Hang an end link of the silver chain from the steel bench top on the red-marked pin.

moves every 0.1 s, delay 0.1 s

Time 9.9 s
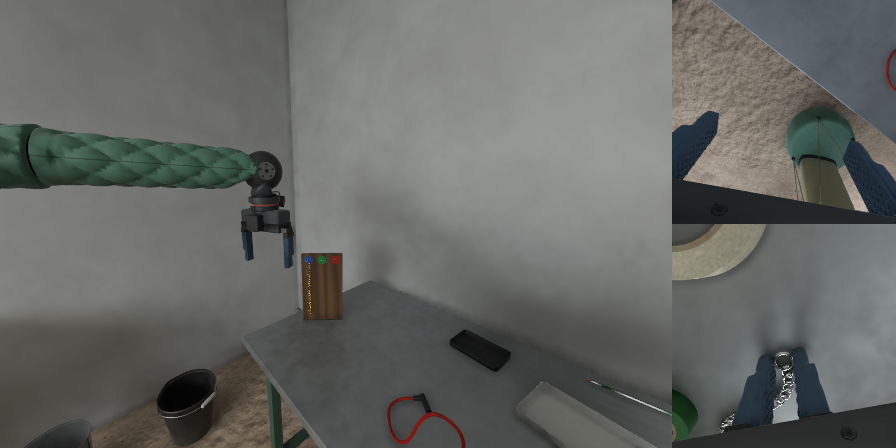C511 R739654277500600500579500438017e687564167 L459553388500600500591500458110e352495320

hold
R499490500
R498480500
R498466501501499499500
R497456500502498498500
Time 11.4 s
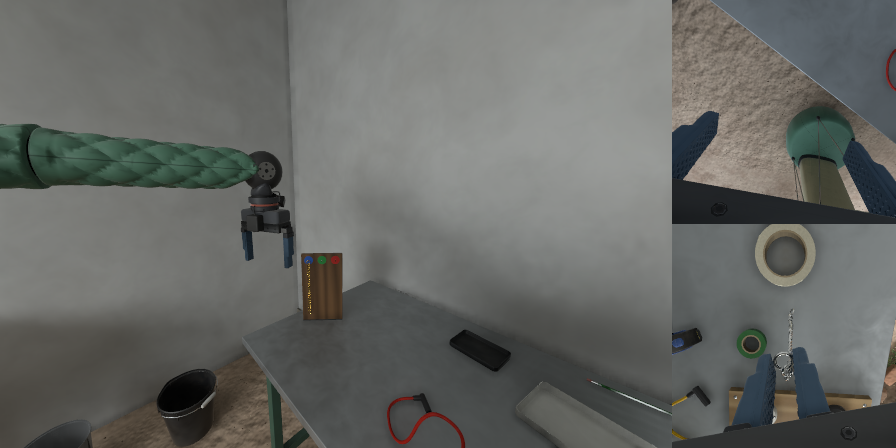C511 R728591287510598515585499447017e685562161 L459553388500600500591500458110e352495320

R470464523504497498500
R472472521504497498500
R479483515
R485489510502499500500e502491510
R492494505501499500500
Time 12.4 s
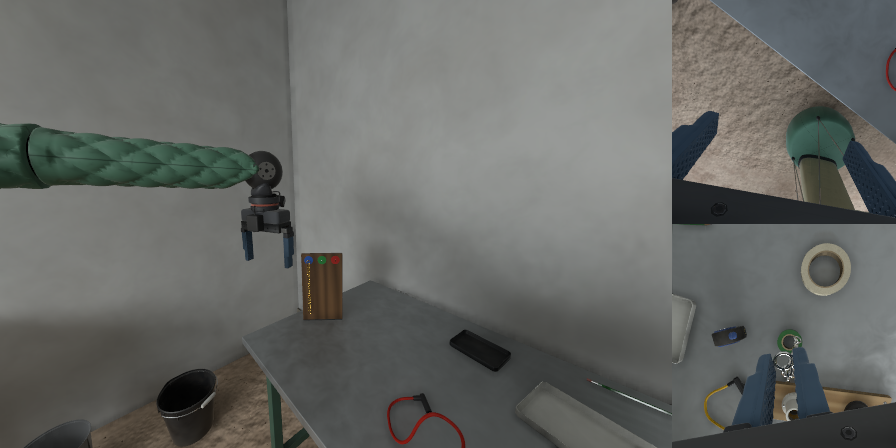C511 R716578297511597521587500451017e687557165 L459553388500600500591500458110e352495320

hold
hold
hold
hold
hold
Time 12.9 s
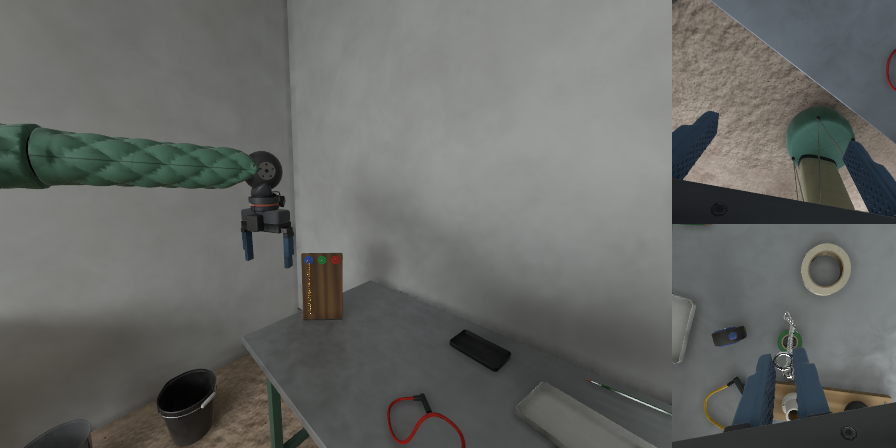C511 R716578297511597521587500451017e687557165 L459553388500600500591500458110e352495320

hold
hold
R493495504
R486492510501499499500
R475488519503498498500
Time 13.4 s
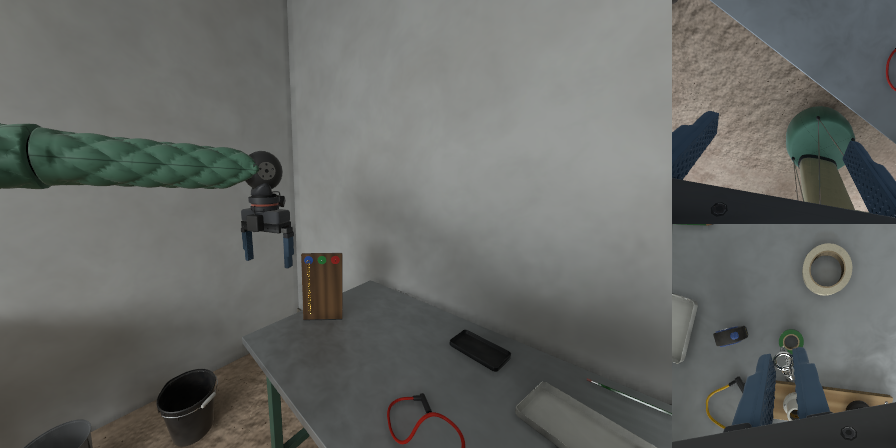C511 R714577299512597521588500452017e687556166 L459553388500600500591500458110e352495320

R465486526504498498500
R457487531504497498500
R453489534504497498500e505484526
R452492536505497498500e504481527
R452495536505496498500
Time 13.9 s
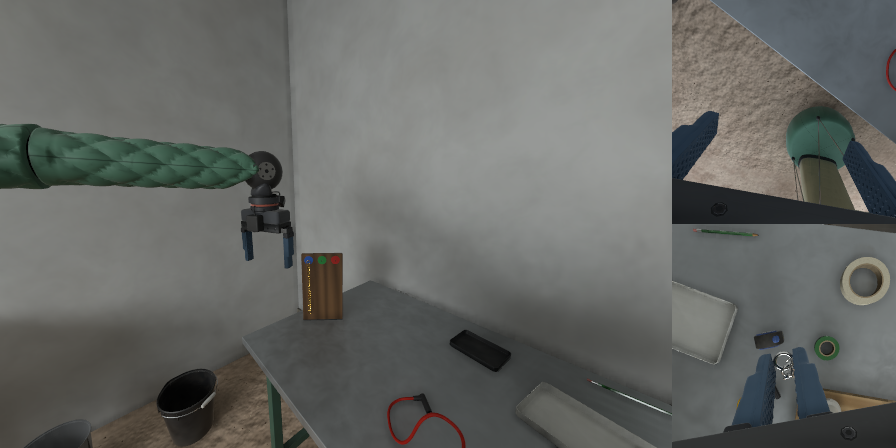C511 R693572315515595529590500456017e689550176 L459553388500600500591500458110e352495320

R451498535505496498500
R450498536505496498500
R451498536506497498500e502482536
R450497537506496498500e501480539
R452497536505496498500e500481541
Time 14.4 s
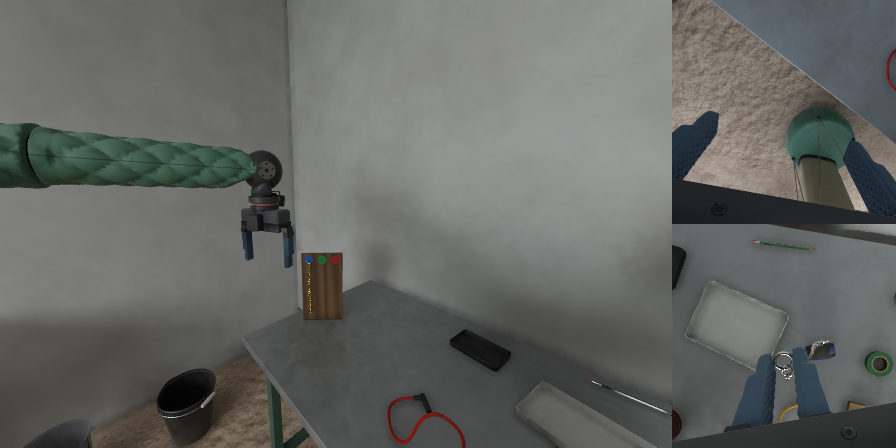C511 R668572333516591538592500461017e690542191 L459553388500600500591500458110e352495320

R450498536505496498500e499482544
R452498535505497498500e498484544
R452497536506497499500e496484546
R452498536506496499500e495486547
R451497536506496498500e492485551
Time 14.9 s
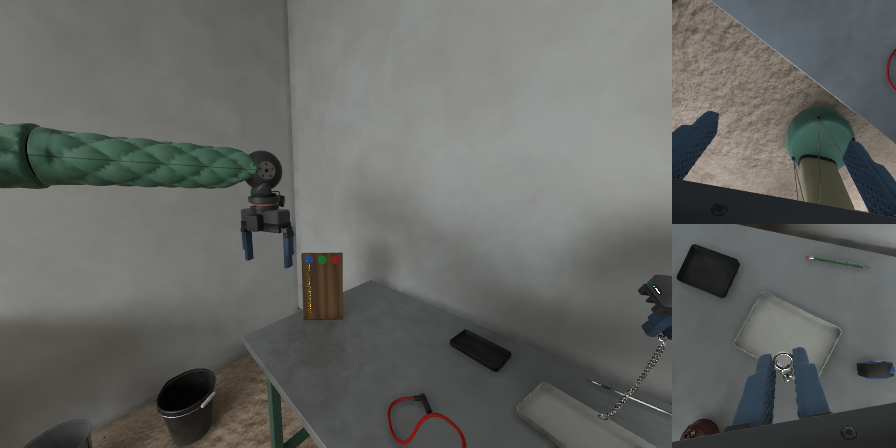C511 R644572352516587547594500467017e689533213 L459553388500600500591500458110e352495319

R451498536505496498500e490484552
R451498536505496499500e488486552
R452498535506496499500e487489551
R452498535506497499500e485490552
R453497535506497499500e482490553
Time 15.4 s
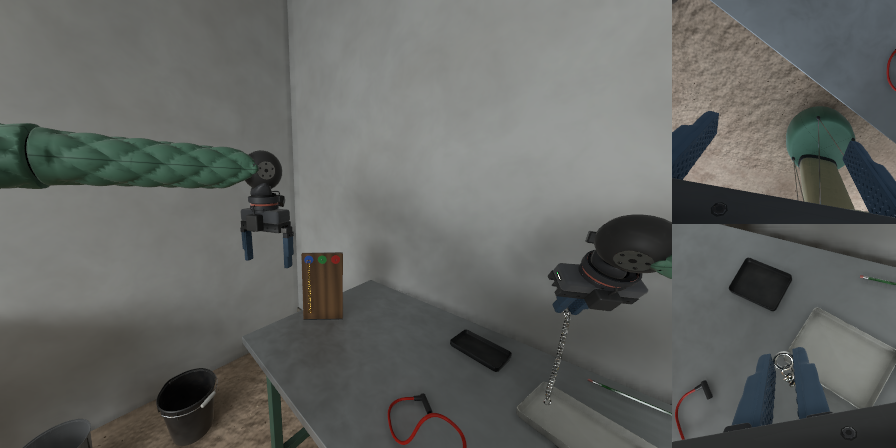C511 R621572369516582554596500473017e684527232 L459553388500600500591500458110e352495319

R453498535505496499500e480492553
R452497535506496499500e478493552
R451498535506496499500e476494552
R453497535506497499500
R453497535506497499500
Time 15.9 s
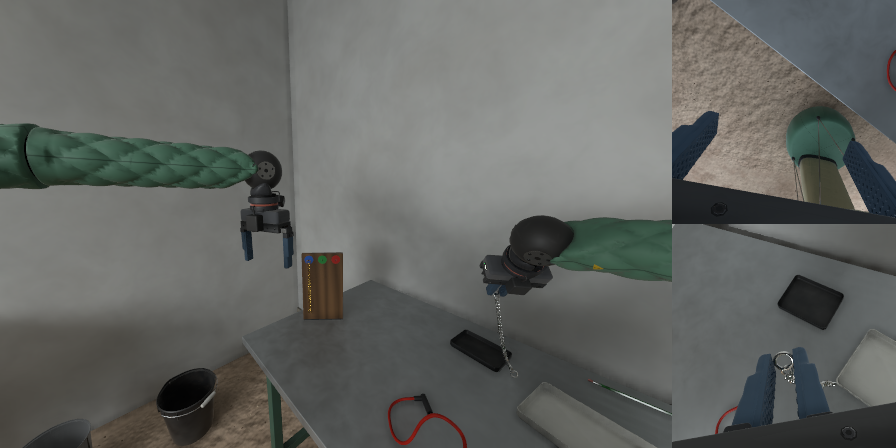C511 R596571388514577563598500479017e674521257 L459553388500600500591500458110e352495319

R453499535506496499500
R452499534506496499500e468499548
R453499534506497499500
R451499535506496499500
R451500535505496499500
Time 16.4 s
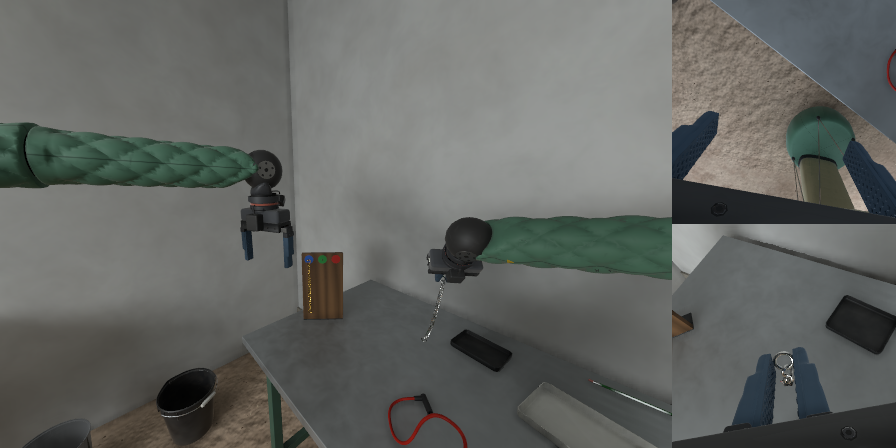C511 R571571407511570570599500484017e659519280 L459553387500600500591500458110e352495318

R453500535506496499500
R454500534506497500500e462506541
R452501535506497500500
R451501535506496500500
R452502534506496499500
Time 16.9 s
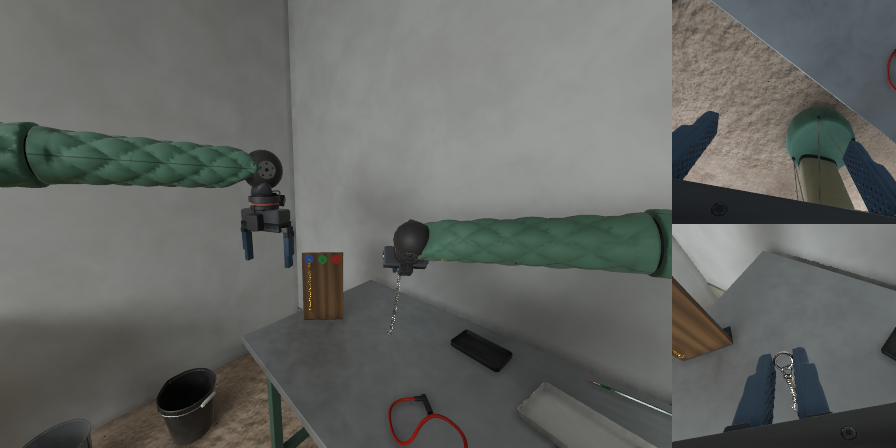C511 R543573427507563577600500491017e637521304 L459553387500600500591500458110e353495318

R454502534506497499500
R453503535506497500500
R456503533506496500500
R456503532506496500500
R461502528505497500500
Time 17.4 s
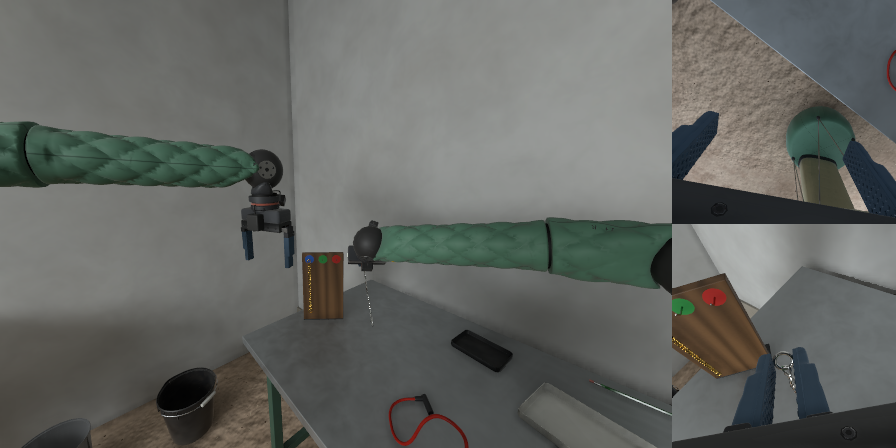C511 R519575445502555583600500497017e616527319 L460553387500600500591500458110e353494318

R467501523504498500500
R473501519504498500500
R479501515503498500500
R485500511503499500500
R490499506502499500500
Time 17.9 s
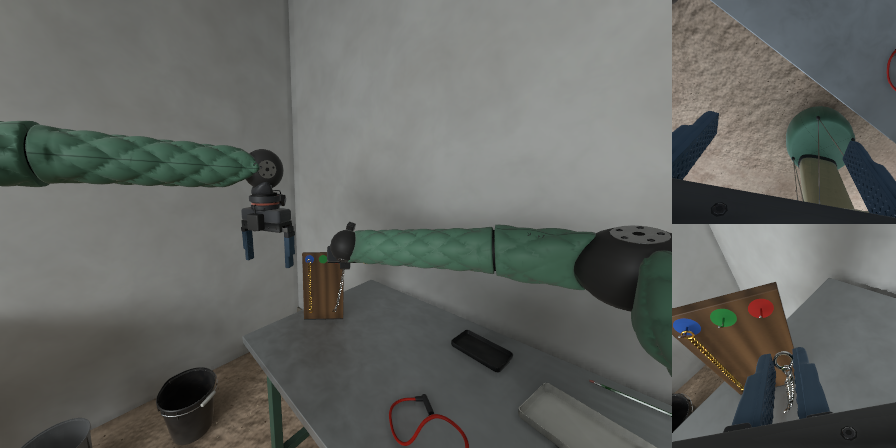C511 R506577455500551586600500501017e602531326 L460553387500600500591500458110e354494318

R496499502
R499498500
hold
hold
hold
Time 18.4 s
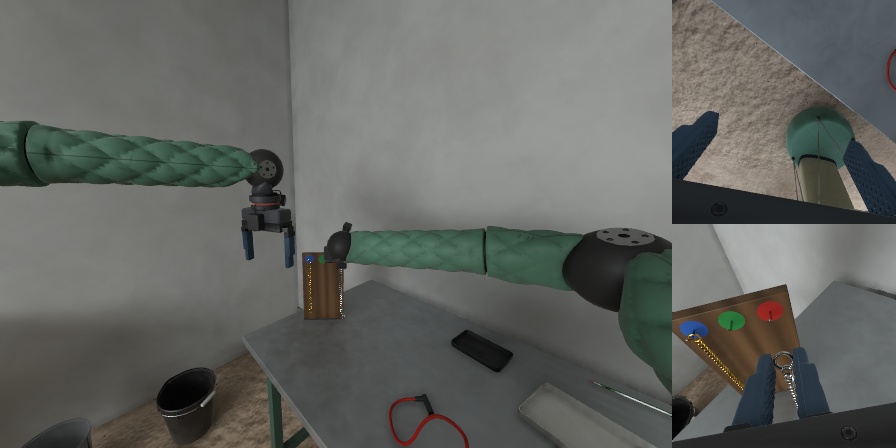C511 R504577456499550587600500501017e601532327 L460553387500600500591500458110e354494318

hold
R501498497
R502498496
hold
hold
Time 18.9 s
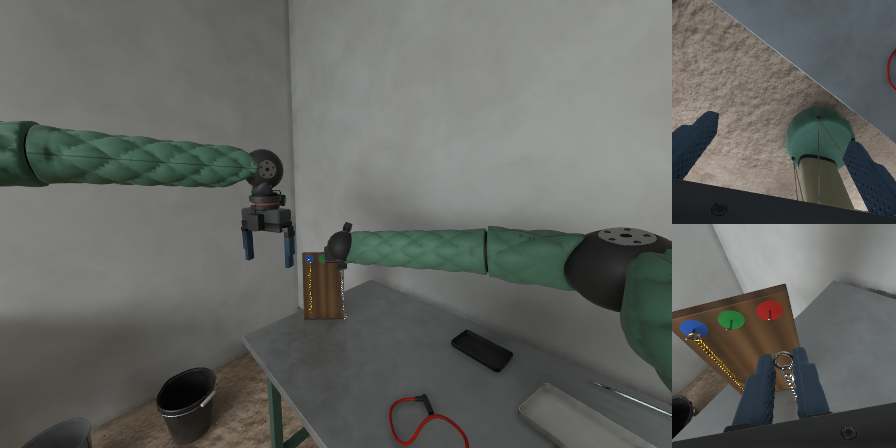C511 R505577456499550587600500501017e602532327 L460553387500600500591500458110e354494318

hold
hold
hold
hold
hold
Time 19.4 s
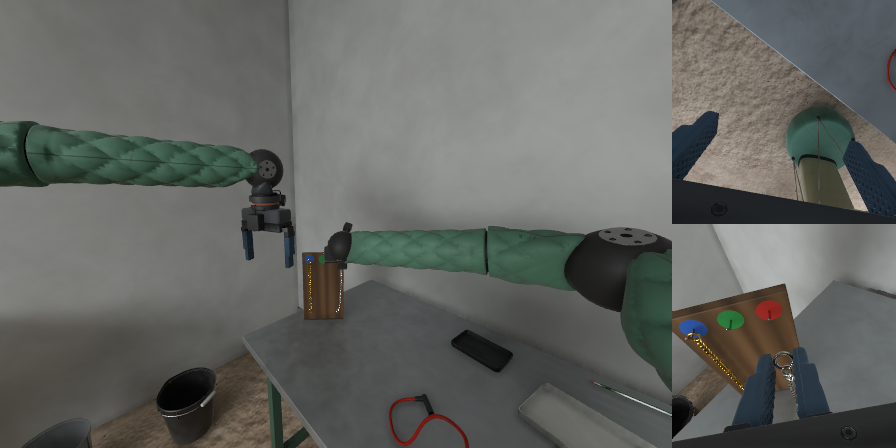C511 R505577456499550587600500501017e602532327 L460553387500600500591500458110e354494318

hold
hold
hold
hold
hold
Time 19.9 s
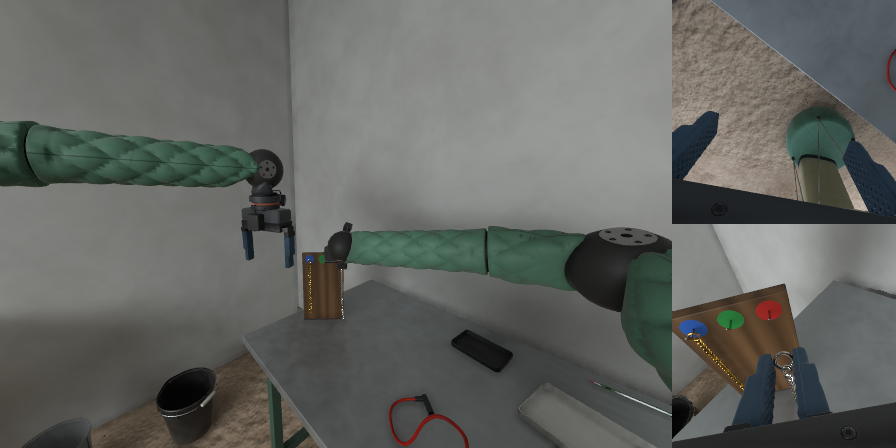C511 R505577456499550587600500501017e602532327 L460553387500600500591500458110e354494318

hold
hold
hold
hold
hold
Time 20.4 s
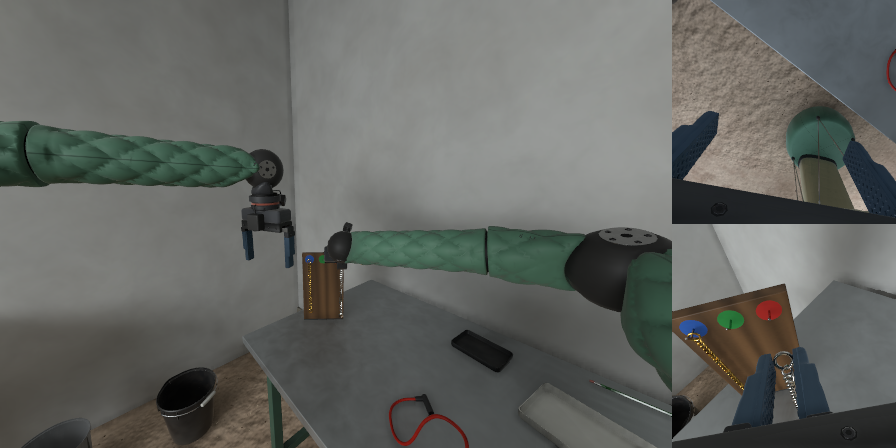C511 R505577456499550587600500501017e602532327 L460553387500600500591500458110e354494318

R500499502
R499500506
R497503513
R495504519500499500500
R494505524
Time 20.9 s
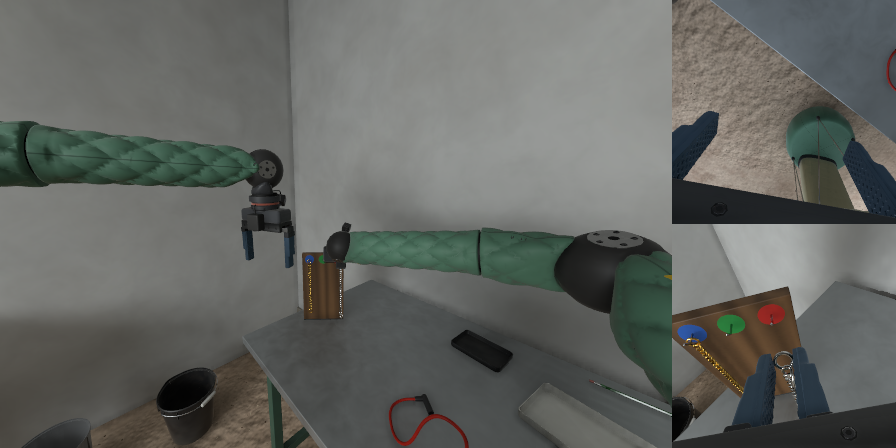C511 R503579461499550586600499502017e597534329 L460553387500600500591500458110e354494318

R494506525501499501500
R495506523501499501500
R497505519
R499504513
R499503508
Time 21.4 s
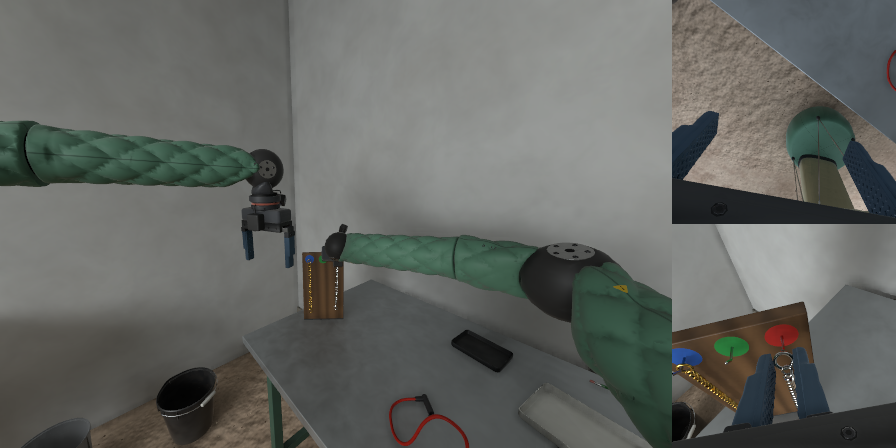C512 R501583473497550587600500503017e589540332 L460553386500600500591500458110e354494318

R500503506
R501503506
R501505505
R500505504
R500504504
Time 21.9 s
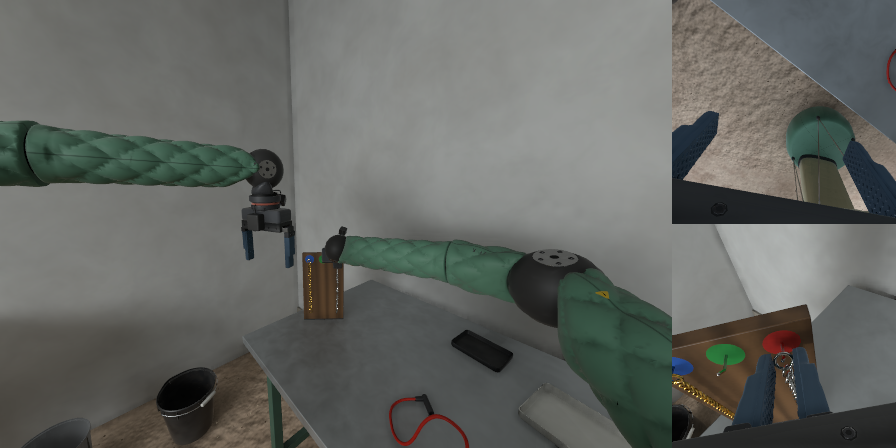C512 R501586477497550587600500503017e586542333 L460553387500600500591500458110e354494318

R500502504
R500500502
hold
hold
hold
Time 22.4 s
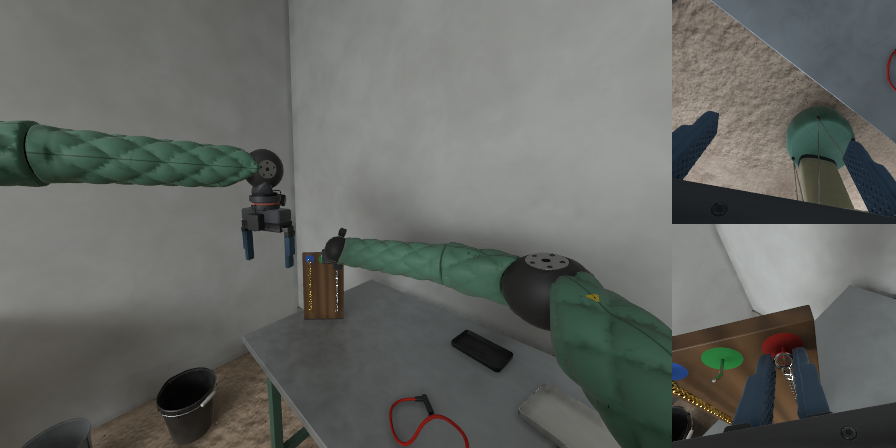C512 R501587478497550587600500503017e584543334 L460553386500600500591500458110e354494318

hold
hold
hold
hold
hold
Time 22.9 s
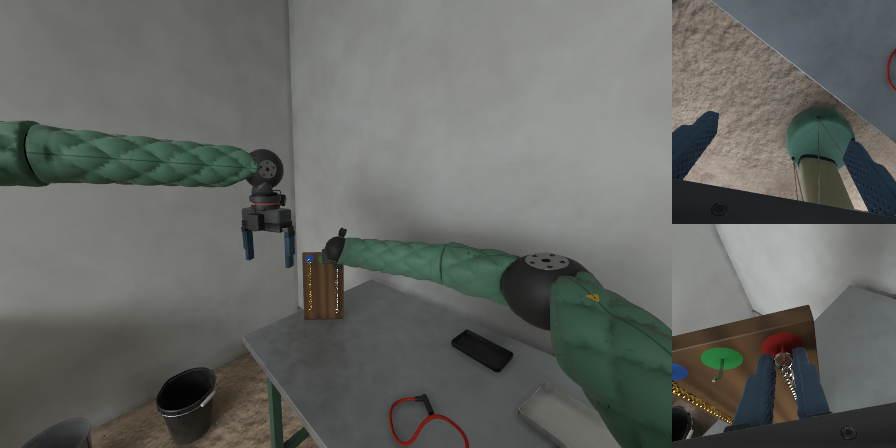C512 R501587479497550587600500503017e584543334 L460553387500600500591500458110e354494318

hold
hold
hold
hold
hold
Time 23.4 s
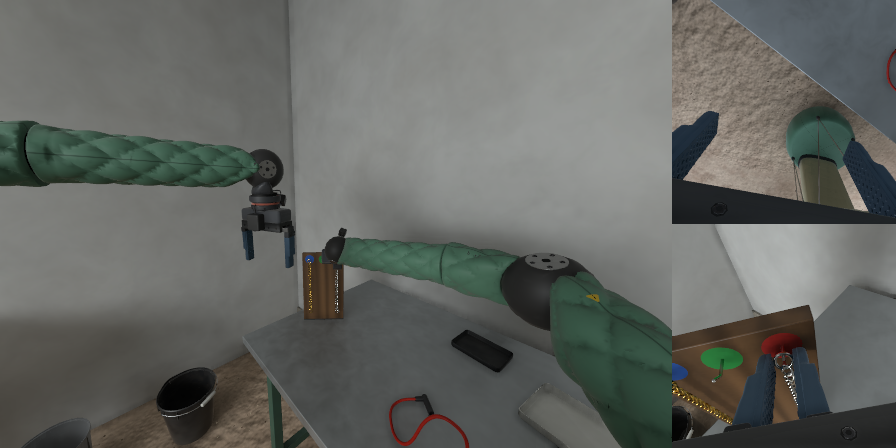C512 R501587479497550587600500503017e584543334 L460553387500600500591500458110e354494318

hold
hold
hold
R501498498500500500519
hold
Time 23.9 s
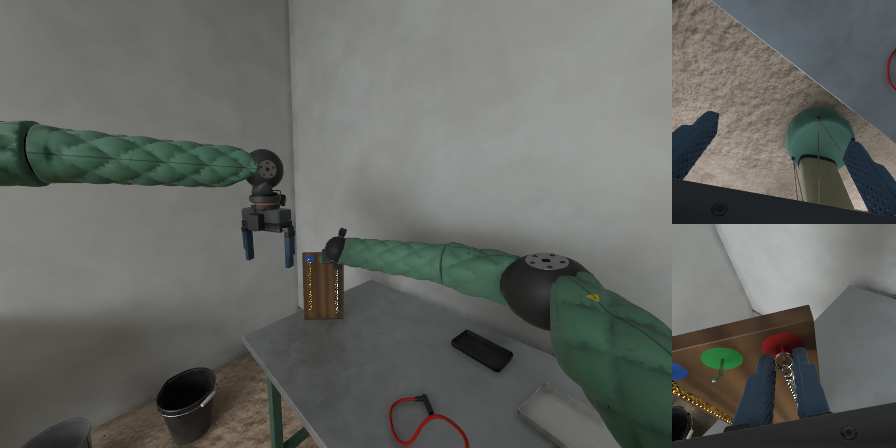C512 R501587479497550587600500503017e584543334 L460553387500600500591500458110e354494318

hold
hold
R500497497
R501495493
R501492487500500500505
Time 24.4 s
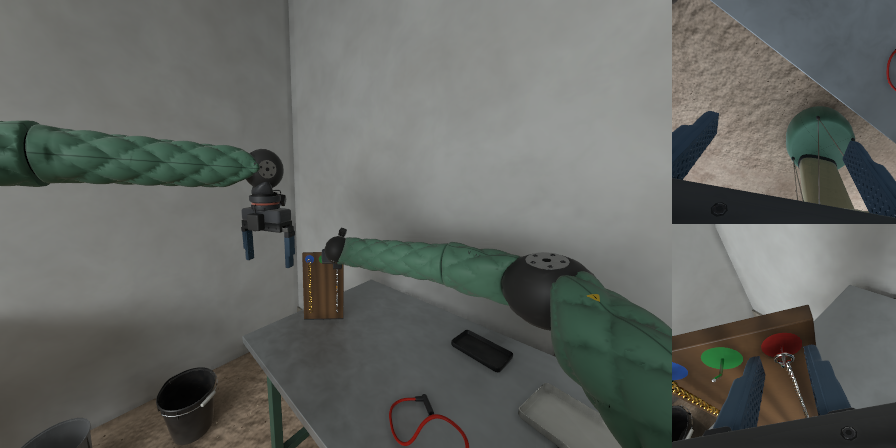C512 R501586478497550587600500503036e585543333 L460553386500600500591500458110e354494318

R502487479
R501483472500500500504
R501478465
R501478463500500500504
R501480466
